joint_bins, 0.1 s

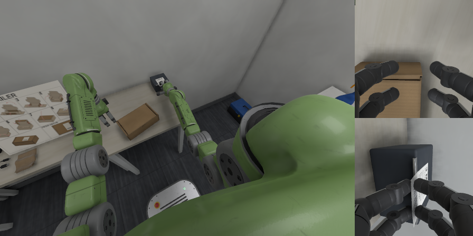R joints 8 8 30 56 24 -30 -10, 779 -269 859, 94 -1 -34, 34 0 94, 0, tips 18 -8 147, 18 7 148, -18 8 147, -18 -7 147. L joints -7 20 61 29 124 143 -35, 606 132 906, 0 0 -100, 97 25 0, 35, tips 19 26 146, 18 -25 146, -18 -26 146, -18 26 146. Torso joints 647. Base. Camera 97 -33 1481, 49 -26 -83, -46 -89 0

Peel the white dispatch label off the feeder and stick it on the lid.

128 122 133 134 127 123 132 1 128 133 124 128 121 122 128 121 122 128 135 122 128 127 129 128 128 128 128 71 128 128 128 128 128 128 128 128 128 128 128 128 128 128 128 128
